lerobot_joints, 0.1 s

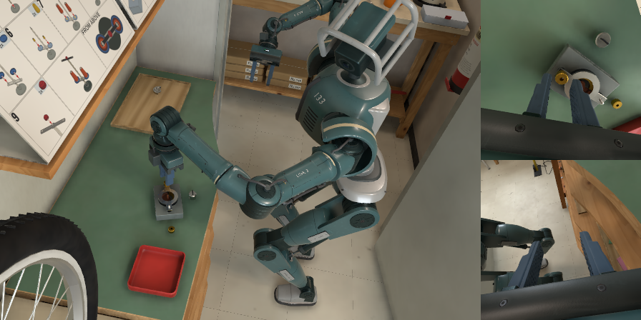R joints 26 108 -30 137 -26 47 -76, 291 -197 91, 9 81 -57, 99 -10 1, 50. L joints 92 47 -77 80 -91 105 -109, 530 302 73, 0 1 -100, -62 78 1, 26. Torso joints 277. Base. Camera 361 1105 1009, -2 -70 -72, -99 -8 11
{"right_j1.pos": 26.4, "right_j2.pos": 108.1, "right_j3.pos": -30.3, "right_j4.pos": 136.8, "right_j5.pos": -26.3, "right_j6.pos": 47.1, "right_j7.pos": -75.6, "right_grip.pos": 45, "left_j1.pos": 92.4, "left_j2.pos": 46.7, "left_j3.pos": -77.4, "left_j4.pos": 79.6, "left_j5.pos": -91.3, "left_j6.pos": 104.9, "left_j7.pos": -108.7, "left_grip.pos": 23, "t1.pos": 277.3, "forward.pos": 0.0, "left.pos": 0.0, "turn_left.pos": 0.0}

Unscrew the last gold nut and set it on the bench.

{"right_j1.pos": 26.4, "right_j2.pos": 108.1, "right_j3.pos": -30.2, "right_j4.pos": 136.8, "right_j5.pos": -26.4, "right_j6.pos": 47.1, "right_j7.pos": -75.5, "right_grip.pos": 45, "left_j1.pos": 91.5, "left_j2.pos": 47.2, "left_j3.pos": -77.5, "left_j4.pos": 80.2, "left_j5.pos": -91.6, "left_j6.pos": 104.1, "left_j7.pos": -108.4, "left_grip.pos": 23, "t1.pos": 277.3, "forward.pos": -0.1, "left.pos": -0.1, "turn_left.pos": 0.0}
